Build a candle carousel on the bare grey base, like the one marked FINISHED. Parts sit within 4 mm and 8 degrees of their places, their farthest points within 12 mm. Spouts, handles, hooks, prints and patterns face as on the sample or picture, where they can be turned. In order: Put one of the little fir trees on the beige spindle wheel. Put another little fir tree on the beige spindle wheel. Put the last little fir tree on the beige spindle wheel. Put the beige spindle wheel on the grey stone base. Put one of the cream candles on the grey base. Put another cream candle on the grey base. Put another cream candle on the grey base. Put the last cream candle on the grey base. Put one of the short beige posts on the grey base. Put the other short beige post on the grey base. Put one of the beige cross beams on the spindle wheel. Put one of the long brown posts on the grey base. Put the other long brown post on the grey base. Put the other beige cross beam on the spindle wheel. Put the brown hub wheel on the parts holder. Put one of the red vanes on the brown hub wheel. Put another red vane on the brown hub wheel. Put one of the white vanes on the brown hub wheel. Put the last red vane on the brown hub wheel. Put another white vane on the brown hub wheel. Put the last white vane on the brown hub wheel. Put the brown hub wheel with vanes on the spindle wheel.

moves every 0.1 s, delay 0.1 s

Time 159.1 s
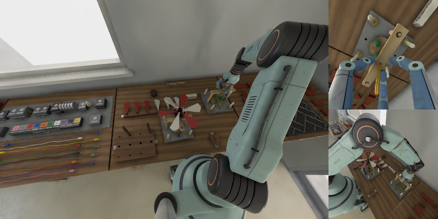C559 R605650380499600499484501599040t500470647i524513646m477513647e575538313

R501487495i501501500
R501490490500501500500m499501500
R501496487500501500500
R502501487
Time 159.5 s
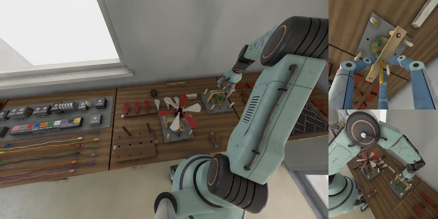C559 R605646377500600500486500599042t500471647i525514646m475514647e575533310

R501508492
R501512497
R500514500
R500513500
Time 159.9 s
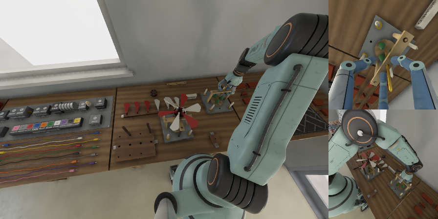C559 R606649374500600501486499599042t500471647i525514646m475514646e575534310

R500516500
R500518499i499502501
R500519499498500500500i499503502m499503502
Ri498503503
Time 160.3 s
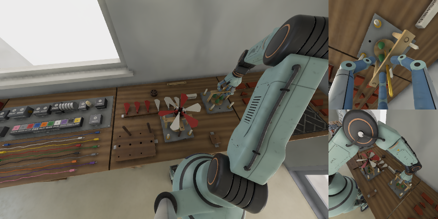C559 R606650375500600503486497599041t500471647i526512644m475512644e576534311

Ri498504504m499504504
Rm499505504
R500513499i498505505
R500508499
R500502500i498505504m499506504
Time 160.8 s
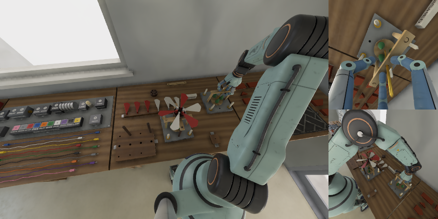C559 R606649375500600502486498599042t500471647i525513646m475513646e576534310

R500497500i499505503
R500495500
R500494501i500501500m499501500
R500495500i501497498m501497498
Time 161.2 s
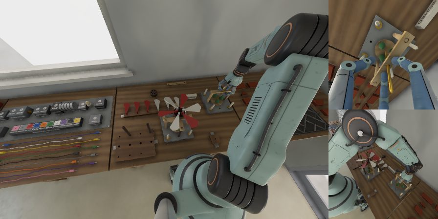C559 R605647374500600500486500599045t500471647i524518649m474518649e575533309

Rm501496498
Ri501497498
Rm500499499
R500499500t500496499i505502499m496502499
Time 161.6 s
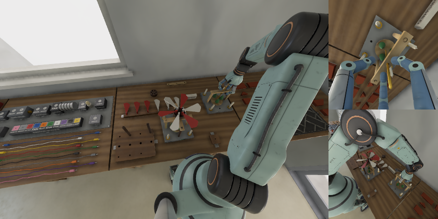C559 R605646374500600500486500599042t500471647i525515647m475515647e575533309

R500494500t500494500i506503500m494503500
R500487500
R500475500
R500466499
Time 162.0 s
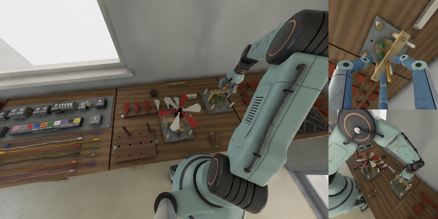C559 R605640374500600500486500599054t500465647i530517647m470517647e574530307

R499468499
R497475498
R488481493500499500500
R478483487500497500500
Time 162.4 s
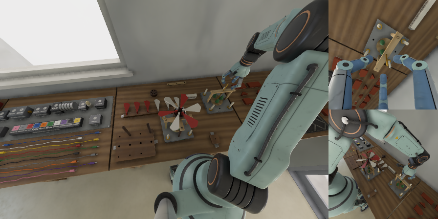C559 R604629374500600500486500599054t500465647i530517647m469518647e572526303

R466483480500496500500
R457483475499494500500
R453484473499493500500
R453485474499492501500
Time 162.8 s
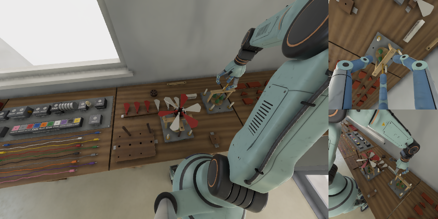C559 R589622365501600501479500598054t500465647i530517647m469518647e564517293

R452486474499491501500
R450488474500490501500
R449489474500489500500
R449490475499488500500
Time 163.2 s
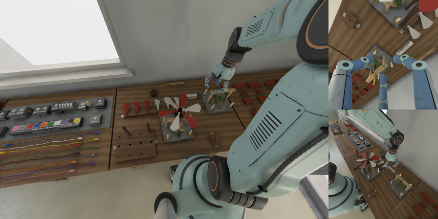C559 R568616354500600501465499594054t500465647i530517647m469518647e554509280

R448493476499488501500
R448496478499488501500
R447499479499487501500
R446501481499487501500
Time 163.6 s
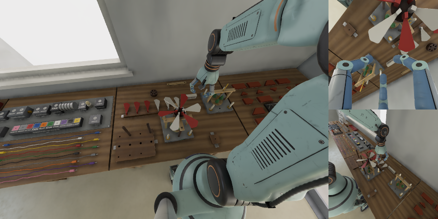C559 R542613342501600500447500585054t500465647i530517647m469518647e547505267

R446503482500487501500
R446505482500487501500
R446506481499487501500
R446505481499487501500
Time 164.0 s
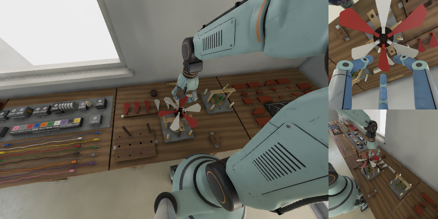C559 R519615334501600500431500573054t500465647i530517647m469518647e544504264

R446504479499488501500
R447503476500488501500
R448503474500488501500
R450505474499489501500
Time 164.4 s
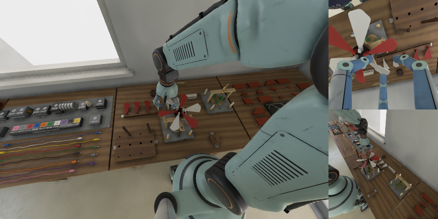C559 R499616325501600501421500561054t500465647i530517647m469518647e541505264

R456510477499492501500
R463515480499493501500
R470523483500494501500
R476531486500495501500
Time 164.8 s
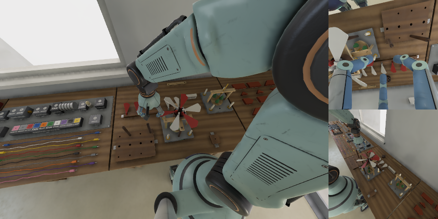C559 R480622315501600501413501550054t500465647i530517647m469518647e532507267

R484537490499495501500
R490539494499496501500
R495530497500497501500
R498519499
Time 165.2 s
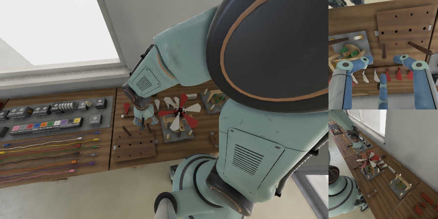C559 R475636311501600500411501545054t500465647i530517647m469518647e524510273

R500509500
hold
hold
R499505500t500506500i495497500m506497500
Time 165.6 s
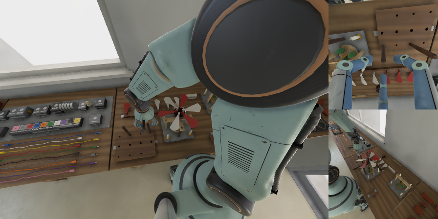C559 R474640311500600500410500544054t500465647i530517647m469518647e521512275

R498512501t500512500i489494500m511494500
R498520502t500513500i489494500m511493500
R499526502t500513500i489494500m512493500
R500530500t500513500i489494500m512493500
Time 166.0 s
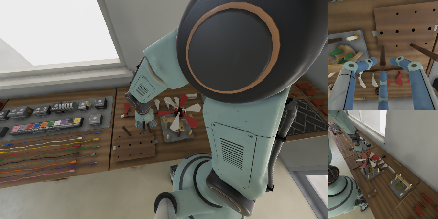C559 R474648312500600500410500544029t500478647i520511647m480511647e516515279

R500529500t500505498i494496497m507496497
R500523500t500514493i482489490m518490489
R500515500t500505498i494497497m507496497
R500508500t500515494i483491491m517490491
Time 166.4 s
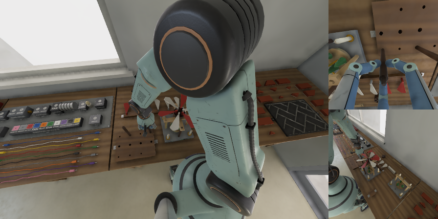C559 R474658312500600500410500544011t500486645i513507645m489506644e511520284

Rt500524486i472484479m527484480
Rt500528482i467480472m532481472
hold
Rm531482473
Ri468481473
Rt500526483i468481474m531483474
hold
R500500500
R500495500
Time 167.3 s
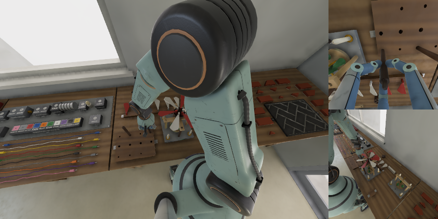C559 R474658312500600500410500544009t500488645i512507645m490506645e510520284

R500490500
R499487502i469481474m530483475
R499486507500501500500
R497482517500504500500t500525484i469481475m530484476
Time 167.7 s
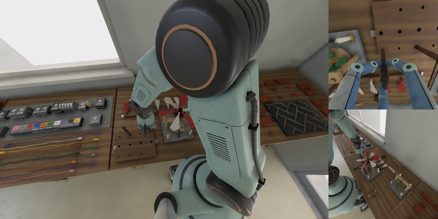C559 R474654313500600500410500544009t500489645i513507645m490504645e513518282

R495478528500507500500t500523485i469481475m531490477
R497474539500510499500t500515490i480485483m525494483
R501471546500513499500t500513492i488489490m522495486
R506470548500515500500t500492504i511501506m498509504
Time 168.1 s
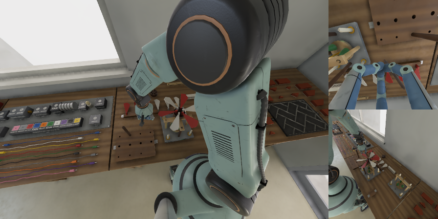C559 R473644326500600500416500555000t500494642i500505640m491497642e517518285

R513472549500518500500t500499500i502497501m507504499
R522476547501520500500t500507496i494492495m515499493
R530480544501521500500t500497502i505502503m498504502
R538483539500523500500
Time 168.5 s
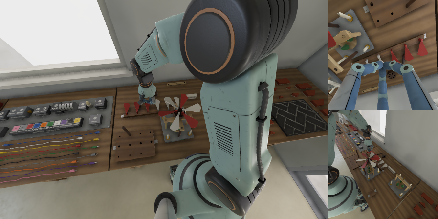C559 R480633347500600500435500576000t500492644i505504643m493502644e523518290

R544488535500524500500
R548491531501525500500
R546494526501524499500
R527497514500514499500i501500500
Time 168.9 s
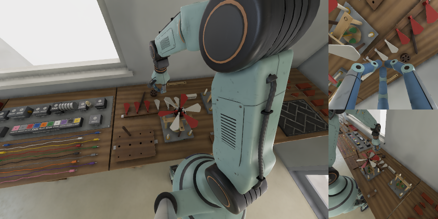C559 R499627362499600500466500594008t500488646i510507646m489506646e531518294

R508500504
hold
R499500500500500500500t500495500i505502500m496503500
R496501503500502500500t500485500i513507500m487508500
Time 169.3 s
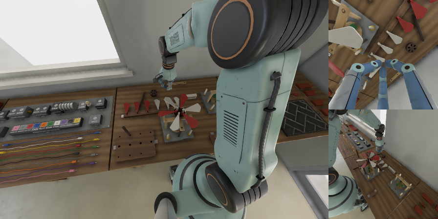C559 R504627364500600500474500596009t500488646i511507646m489506646e532518294

R490503507500505500500
R479509514500512500500t500490500
R471515520500520500500
R467519522500527500500
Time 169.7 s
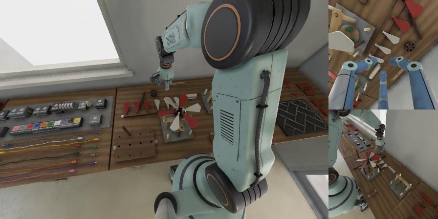C559 R499629367500600500483500599036t500474647i522513646m478513646e529521298

R467519521500533500500
R469519519500534500500
R472519518501535501500
R474520515501535501500
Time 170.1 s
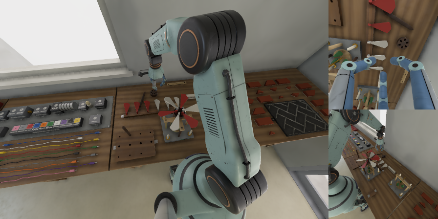C559 R483638377501600499535501594039t500473647i523514646m476514646e518536309

R476520513501535500500
R476522512500535500500
R477524511500535501500
R479527510501535501500
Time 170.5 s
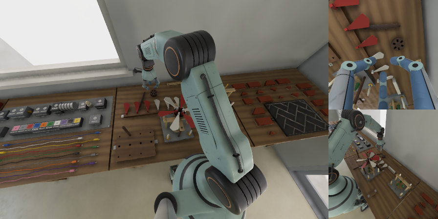C559 R474646382501600499573500568039t500473647i523514646m476514646e513544314

R480529509501535500500
R479532510500535500500
R479535513500534500500
R479536515501531500500
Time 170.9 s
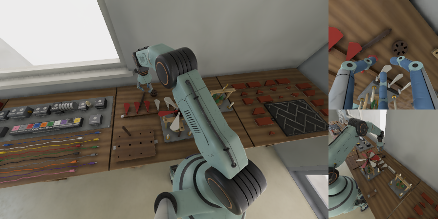C559 R465659386500600499597500523039t500473647i523514646m476514646e506558319

R480534516501526500500
R485527512501518501500
R491518508501509501500
R496508504501503501500
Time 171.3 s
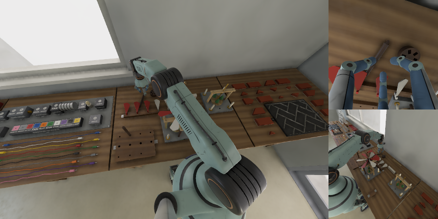C559 R457674392500600500599500483039t500473647i523514646m476514646e501581324

R499503501500501500500
hold
hold
R500504500
